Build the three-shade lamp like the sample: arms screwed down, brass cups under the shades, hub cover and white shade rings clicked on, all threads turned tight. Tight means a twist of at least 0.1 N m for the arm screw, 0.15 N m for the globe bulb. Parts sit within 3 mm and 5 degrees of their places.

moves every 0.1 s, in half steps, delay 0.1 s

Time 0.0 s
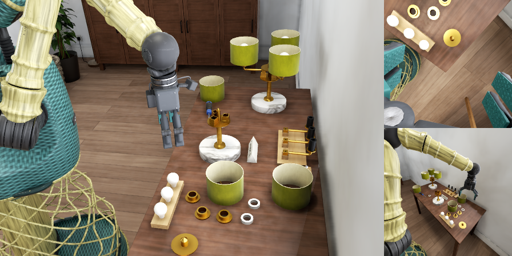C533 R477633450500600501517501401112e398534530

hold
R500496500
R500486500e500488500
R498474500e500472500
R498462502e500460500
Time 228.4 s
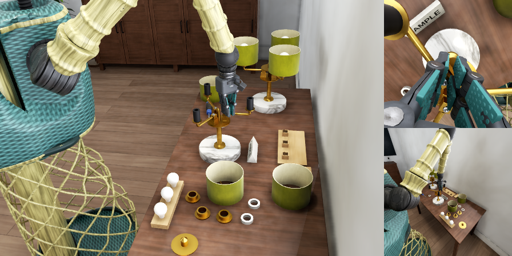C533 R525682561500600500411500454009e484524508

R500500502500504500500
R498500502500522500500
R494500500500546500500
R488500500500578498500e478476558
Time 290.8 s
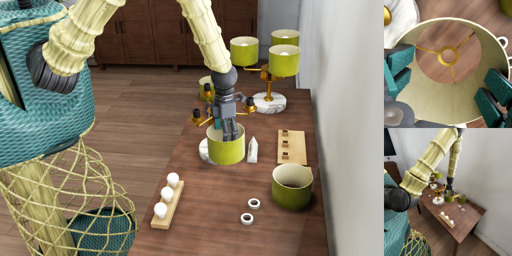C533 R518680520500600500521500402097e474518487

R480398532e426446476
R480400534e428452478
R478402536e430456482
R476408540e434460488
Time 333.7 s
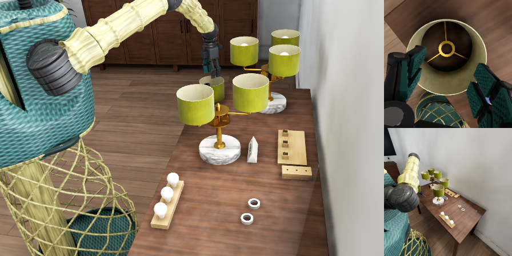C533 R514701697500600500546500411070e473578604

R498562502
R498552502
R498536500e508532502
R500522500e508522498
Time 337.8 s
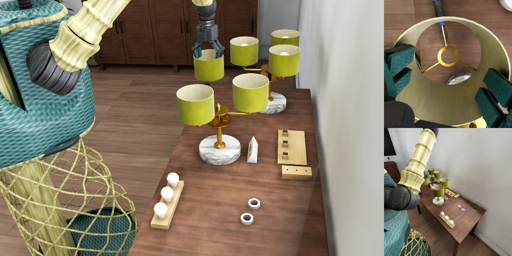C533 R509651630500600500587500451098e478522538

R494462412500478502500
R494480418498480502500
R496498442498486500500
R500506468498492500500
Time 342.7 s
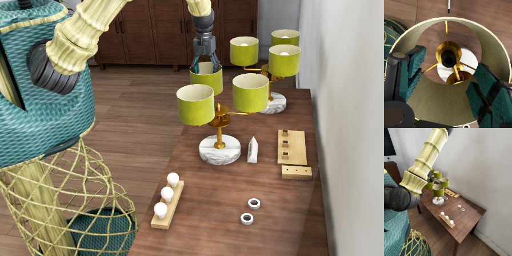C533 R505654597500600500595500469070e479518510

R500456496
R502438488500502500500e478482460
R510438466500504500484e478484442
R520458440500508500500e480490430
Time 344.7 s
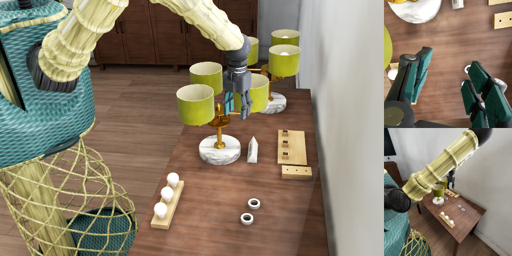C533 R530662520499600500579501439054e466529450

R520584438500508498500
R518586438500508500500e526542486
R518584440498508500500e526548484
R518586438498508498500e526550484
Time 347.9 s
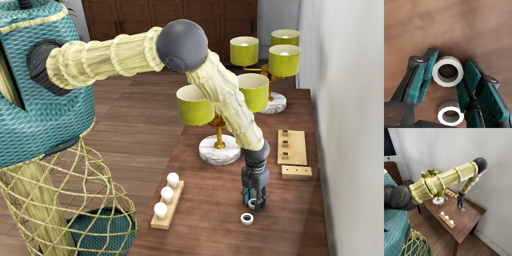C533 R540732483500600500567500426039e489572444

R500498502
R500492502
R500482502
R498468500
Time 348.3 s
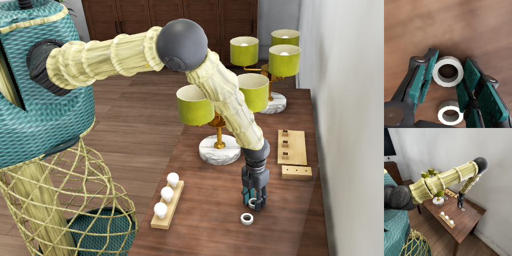C533 R540731483500600500567500426038e489572444

R500456500e480474486
R500460500e482478486
R498470502e488484492
Re494492496
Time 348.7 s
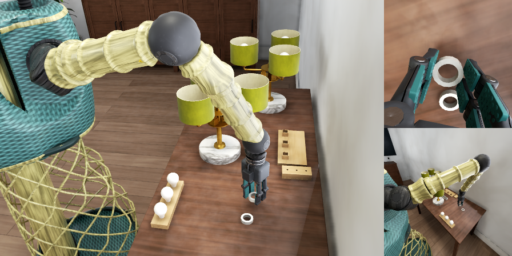C533 R540723483501600501567500426038e486567442

R500496500
R500498500
hold
hold
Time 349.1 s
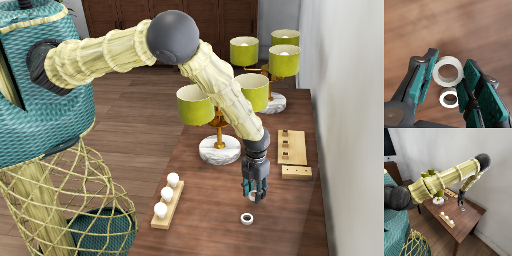C533 R540722483500600500567500426038e485566441

hold
R498486512
R494468524
R488442540e490456516
R482422556e484444518
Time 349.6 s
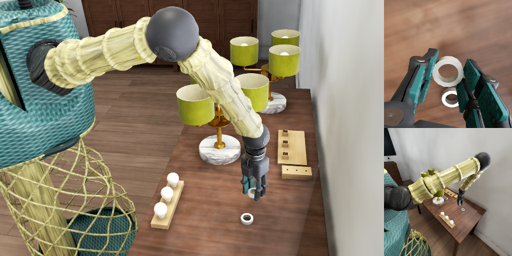C533 R540719485500600501567500426038e484563442

R480412566e482438522
R480410568e480440522
R480410568e478442520
R482410566500500502500e476444518
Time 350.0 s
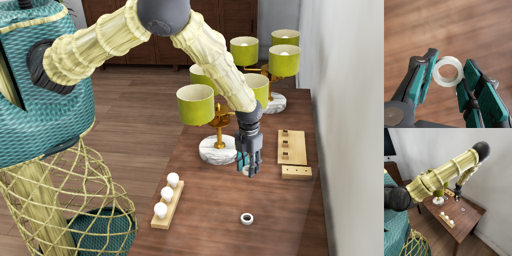C533 R536701498501600500567499426038e480549447

R482410566e474448520
R482410566e474450518
R480410568e474450520
R480410566e474452520
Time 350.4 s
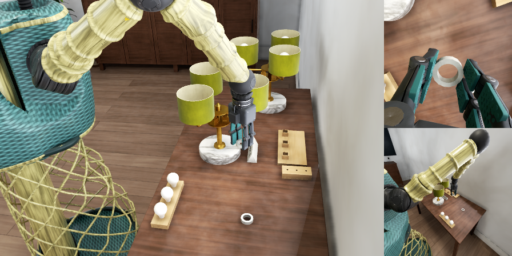C533 R532682512501600500567500426038e475537452

R482412566e472456520
R484410566e474458520
R482410566e474460522
R480410568e474460524
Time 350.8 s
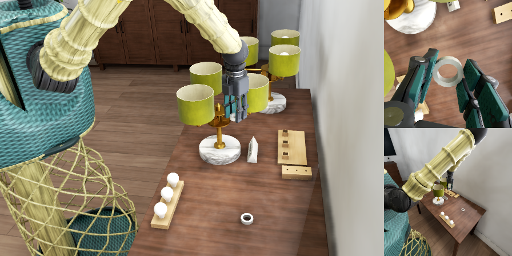C533 R528662526500600500567500426038e469527457

R480420570e480464530
R480430576500500500500e488468538
R478450586e498472550
R474468594e508476564
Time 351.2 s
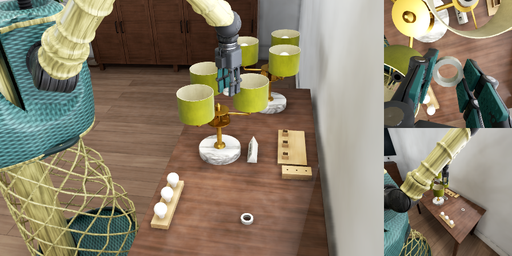C533 R524645542501600500567500426038e464518464

R472482600e514480574
R470490604e516482580
R470494606500500500500e516486586
R470496606e514488588
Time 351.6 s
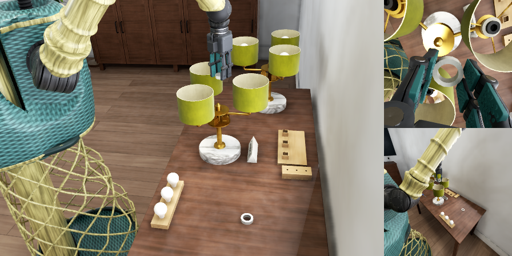C533 R518640563500600499567499426038e466512480

R470500606e514492588
R472506606e514496588
R474514598
R478522584
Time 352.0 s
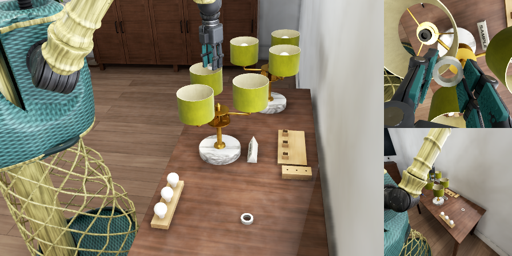C533 R511640586500600499567499426038e469510500

R484520556
R492516530
R496508510
hold
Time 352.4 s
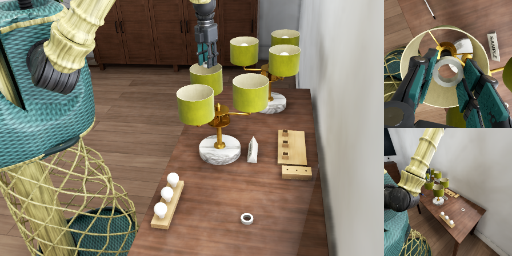C533 R507644599500600499568499426038e471511513

hold
hold
R498510498
R496524494500500502500
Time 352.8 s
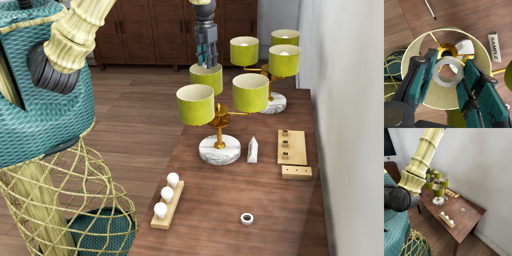C533 R507644600500600500567499426038e471511514

R494542492498500504500e522520512
R494556494494500506500e532528522
R498562496488500512500
R502556502484500516500
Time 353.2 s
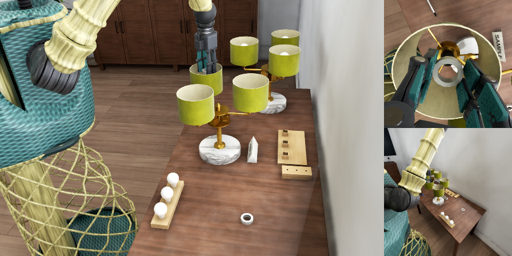C533 R506652598497600497567500426038e475515516

R502540504488500514500
R500524504492500508500
R500510500496500504500
hold
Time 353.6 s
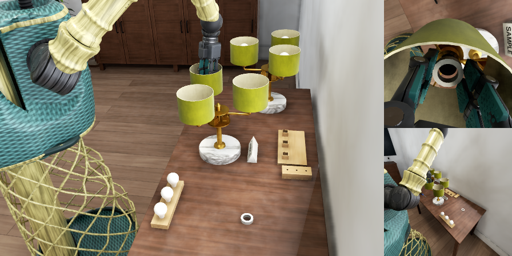C533 R507662599488599488567500426038e482523523

hold
hold
R498504500
R498508500502500498500
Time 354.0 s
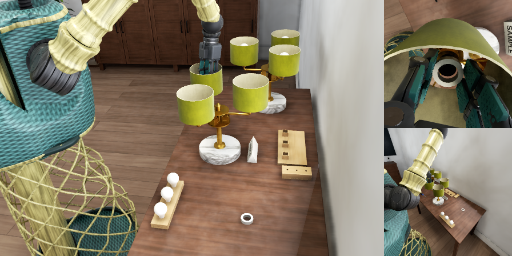C533 R507662598487598488567500426038e483523524

R496508498
R496502496
R496500498
R496502498
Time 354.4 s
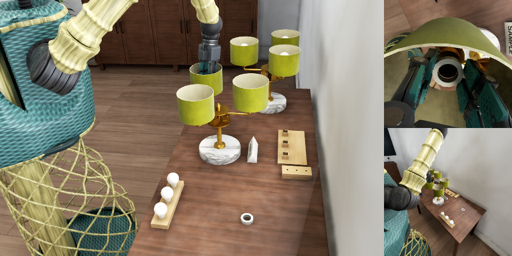C533 R506664598488599489567500426038e483523524

R496504498506500494500
R496506498512500488500
R496504498516500484500e478478488
R496504498514500484500
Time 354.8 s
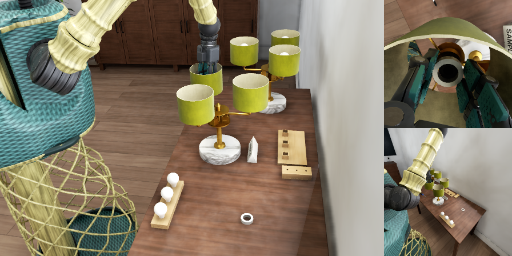C533 R506665598492599493567500426038e481521523

R498502500508500490500
hold
R500500500500500500500
hold
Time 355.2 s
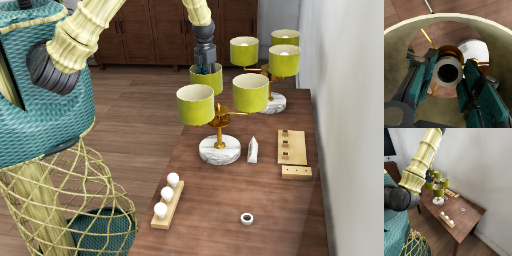C533 R505665597500600500567500426038e477518523

R498502500
R498510500
R500518500
R500524500
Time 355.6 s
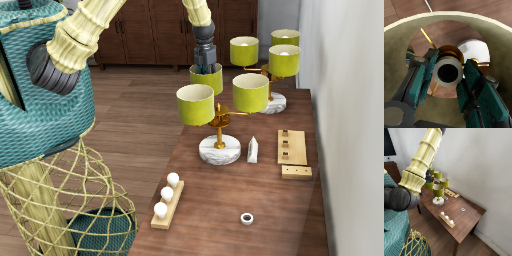C533 R505666597500600500567500426038e478518523

R500526500e512512512
R500522502e512512510
R500524500
R500524500
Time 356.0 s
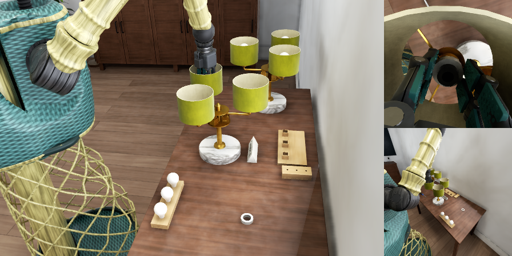C533 R505669597501600500567500426038e479520525

R500522500
R500510500
R500500500
R500494500
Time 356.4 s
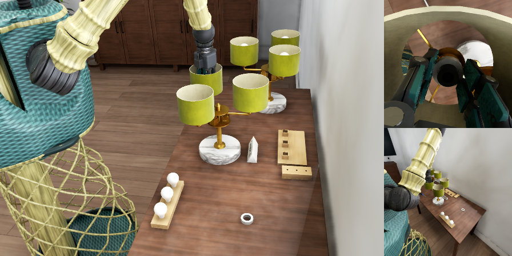C533 R505670597500600500567500426038e479520525

R500492500
hold
hold
R500492500500500500511
hold
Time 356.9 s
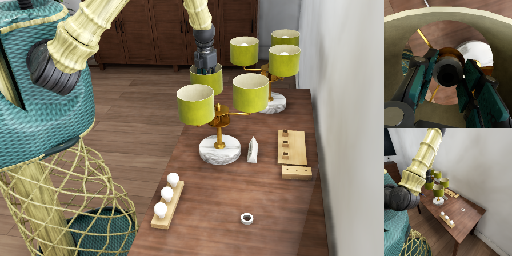C533 R505669597500600501567500426038e479520524

hold
hold
R498494502
R498478502
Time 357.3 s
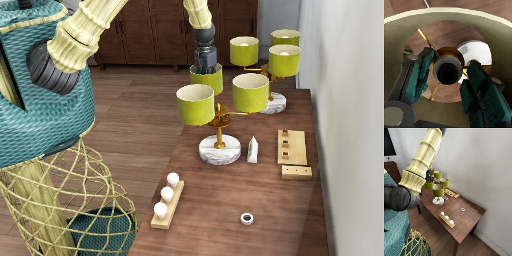C533 R506668597500600501567500426049e479519524

R498450500
R498420500e474470456
R500406496e468468446
R502406490498502500500e466468444
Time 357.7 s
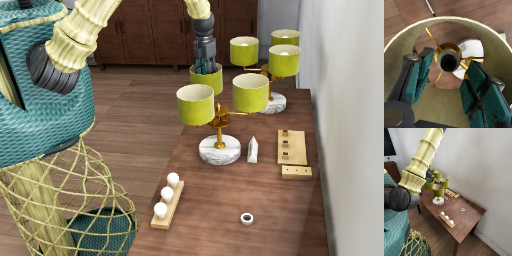C533 R505655597500600501567500426049e475515518

R506420474498508500500e466472442
R512442450500516500500e468476436
R514466424500522500504e470480432
R518482404500526500500e470484428
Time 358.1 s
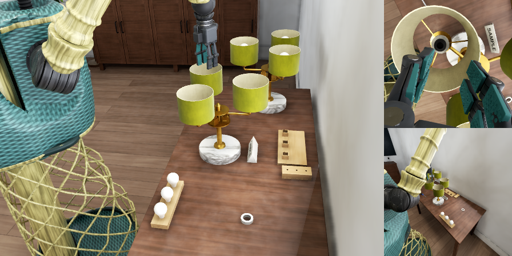C533 R507640589501600501561500421049e467508505

R520492396500530500500e470488428
R520498394498532500500e470492432
R522500394498532500500
R522500394498530500500
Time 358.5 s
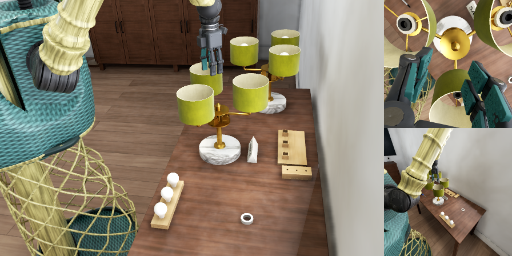C533 R511638567501600501542500409054e461506489

R520500392498530500500e470496440
R520502392498532500500e470498440
R520508394498532500500e472500448
R520516398498530500500
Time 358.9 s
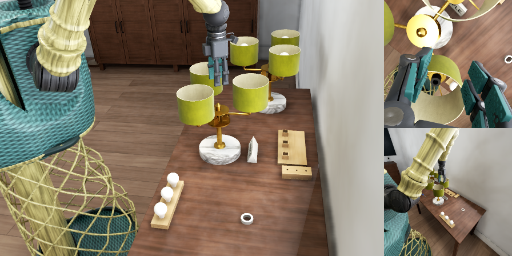C533 R516639543500600501520501402053e454505475

R520530406498528500500
R518548414498526500500e504510480
R516566420498524500500e518518488
R514578424498520500500e528522494
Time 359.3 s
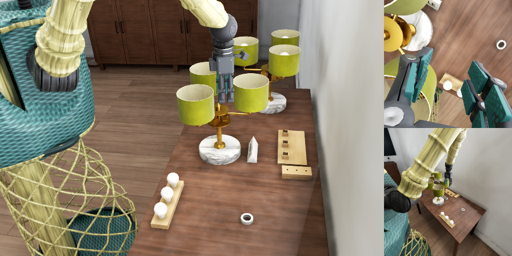C533 R520647524500600501500501400053e452507466

R514582428498520498500e536526498
R514582432498520498500
R512582432498520500500
R512582430498520500500
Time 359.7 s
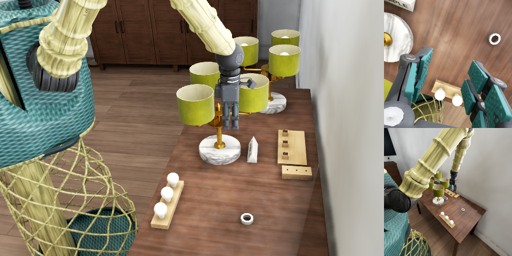C533 R523665508500600500485500401053e459513464

R514582430500520498500e540540494
R514582430500520498500e542546488
R512582432498520500500e542548488
R512580432498520500500e542550490
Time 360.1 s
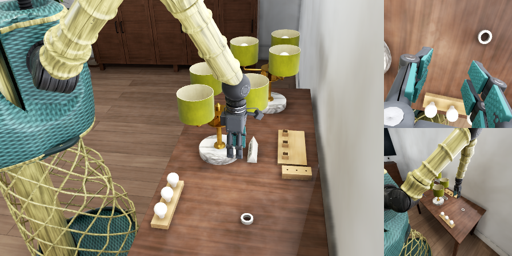C533 R526683492500600500470500405053e468522462

R512582432500520498500e540554486
R514580432500520498500e540556482
R512580432498520498500e538560480
R512578434498518500500e532562476
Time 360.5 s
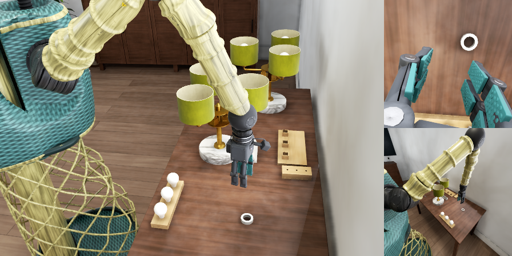C533 R529701478500600500456500410053e477535458

R510566446500516500500
R506544462500512498500
R502522480
R500508494
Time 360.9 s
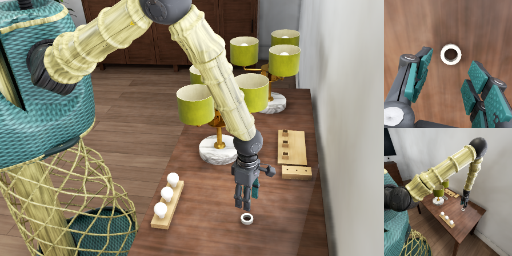C533 R531714467500600500447500416053e482546453

hold
hold
hold
hold
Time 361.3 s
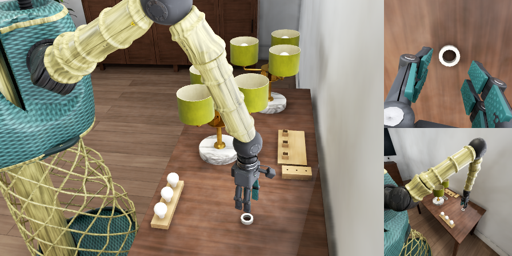C533 R531714467500600500447500415053e483547453

hold
hold
hold
R498508500
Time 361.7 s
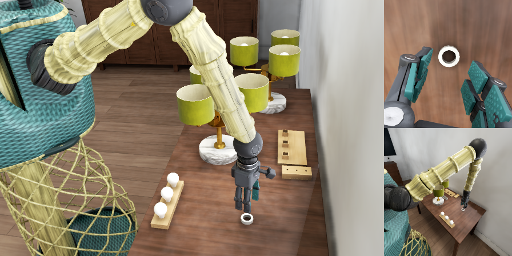C533 R531715466500600500447500415053e483547453

R500522498
R500544498
R500558500
R498560500
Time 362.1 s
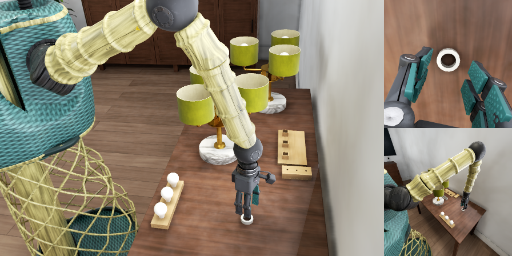C533 R531721466500600500447500415053e486551454

R498550500500502500500
R498534502e516530502
R498520500500500500500e508518498
Re502506498
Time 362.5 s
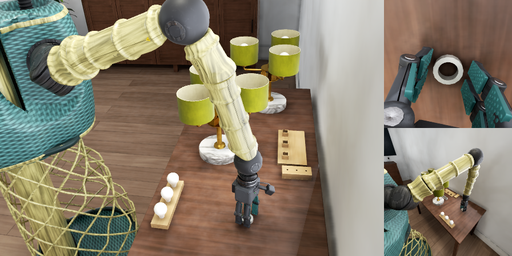C533 R531731466500600500446500416054e491560455

R500500502
hold
hold
hold
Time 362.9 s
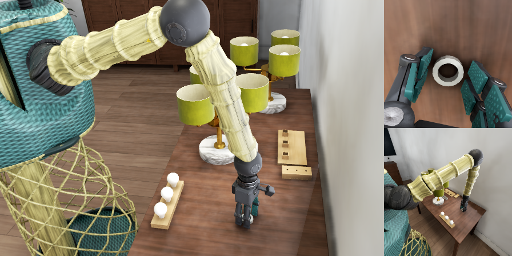C533 R531732466500600500446500416053e492561455

hold
hold
R500496502
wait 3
R498498500500500500475
hold
hold
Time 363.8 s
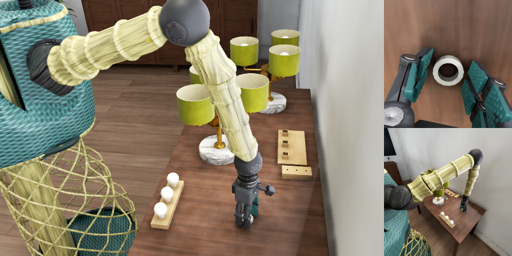C533 R531732466500600500446500416053e492561455

R500500502
hold
hold
hold
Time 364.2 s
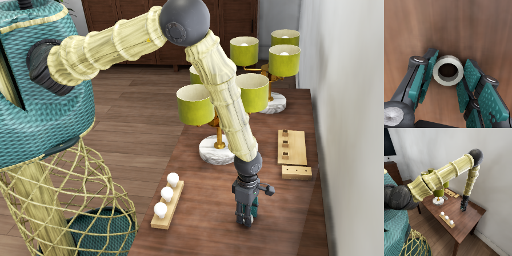C533 R531732466500600500446500416039e492561455

hold
R498494500
R498486500
R500474502
R500462502
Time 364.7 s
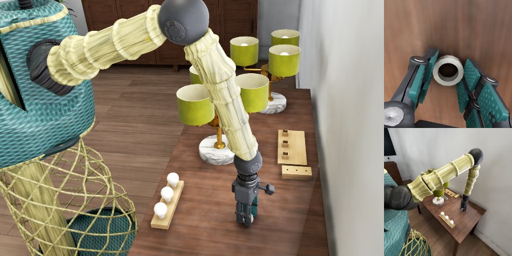C533 R531730466500600500446500416039e491560455

R498458502
R498464500e482474492
R500478500e488484494
R500492500e494494496
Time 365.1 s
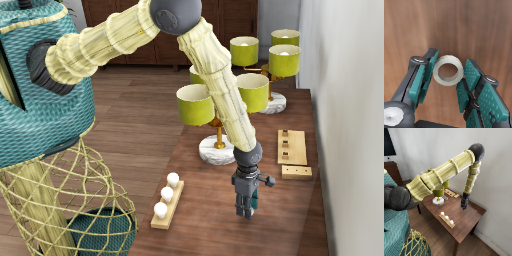C533 R531722466500600500446500416039e487554454

hold
hold
hold
R494486510
R490470520
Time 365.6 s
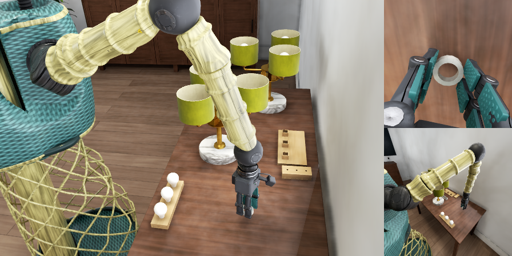C533 R531722466500600500446500416039e487553454

R482446534e484450524
R478426548e474434530
R472414556e468424534
R472412558e462426530
